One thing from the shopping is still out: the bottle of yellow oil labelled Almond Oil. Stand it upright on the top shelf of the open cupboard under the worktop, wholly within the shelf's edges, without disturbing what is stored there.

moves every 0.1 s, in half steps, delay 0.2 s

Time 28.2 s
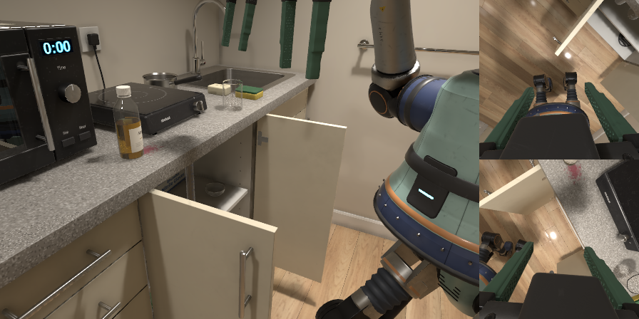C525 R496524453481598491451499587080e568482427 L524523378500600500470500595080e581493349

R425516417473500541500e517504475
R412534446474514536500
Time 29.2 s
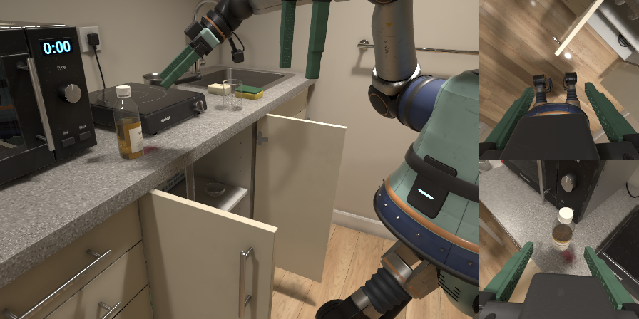C525 R457542434428568483477500597080e565488414 L524523378500600500470500595080e581493348

R500500500
hold
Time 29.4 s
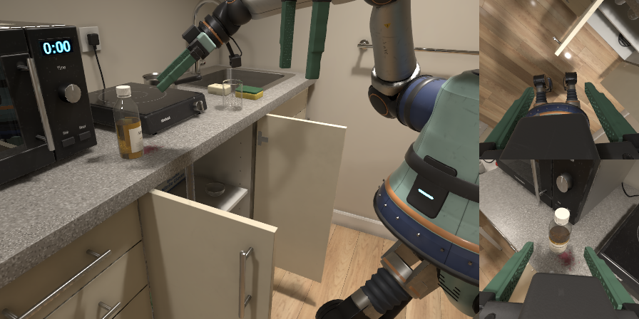C525 R456542434427567484478500598080e564489414 L524523378500600500470500595080e581493349

hold
R492508500
R476522498
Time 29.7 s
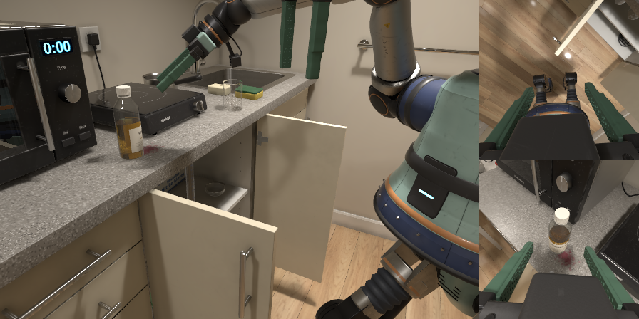C525 R456542434428567484479500598080e564489414 L524523378500600500470500595080e581493348

R462538498500496500500
R452548496500494500500
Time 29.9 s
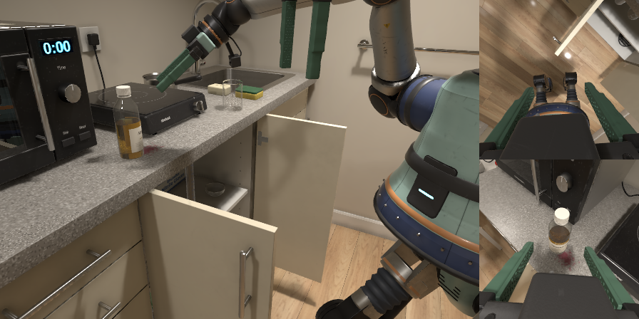C525 R455544434427567484478500598080e561490414 L524523378500600500470500595080e581493348

R446552494500494500500
R445554489
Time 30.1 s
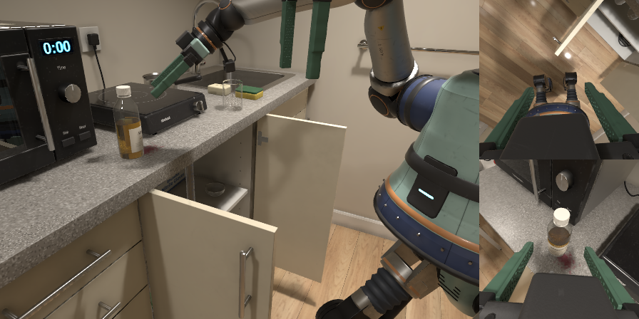C525 R450548434428567483477500597080e556492416 L524523378500600500470500595080e581493348

R448552487499498501500
R454548487e458542502
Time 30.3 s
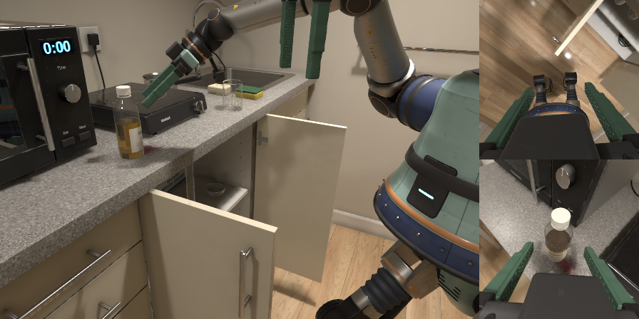C525 R446553433428567481475500597080e553494417 L524523378500600500470500595080e581493348

R462538490e465542495
R470528490
